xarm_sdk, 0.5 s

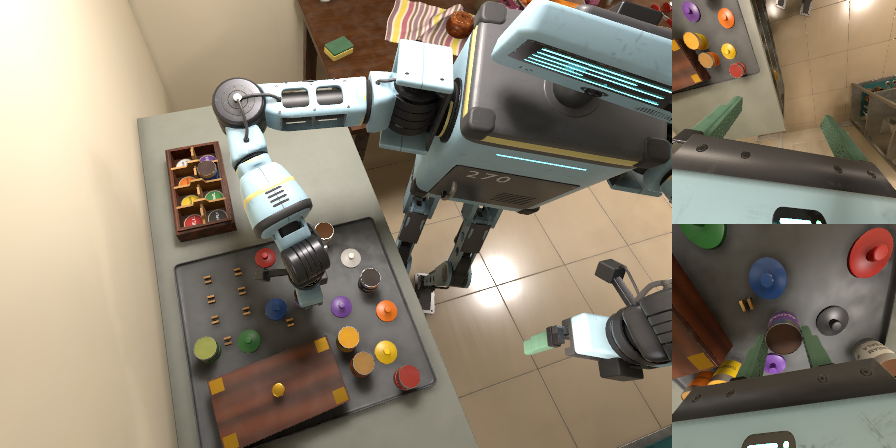R 369 -403 61, 0 0 -100, -91 -43 0, 47. L 480 21 356, 0 -1 -100, 0 100 -1, 110. Base. Camera 633 -360 946, -45 0 -89, -15 99 8
right.set_servo_cartesian([369.2, -402.7, 61.5, 179.8, 0.1, -64.8])
right.set_gripper_position(362)
left.set_servo_cartesian([480.0, 20.5, 355.8, -179.7, 0.1, -179.8])
left.set_gripper_position(850)
base.move(0.0, 0.0, 0.0)

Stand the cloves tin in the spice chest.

right.set_servo_cartesian([360.9, -411.2, 118.0, 179.8, 0.1, -64.8])
right.set_gripper_position(285)
left.set_servo_cartesian([480.2, 20.4, 355.9, -179.7, 0.1, -179.8])
base.move(0.2, -0.1, 0.0)
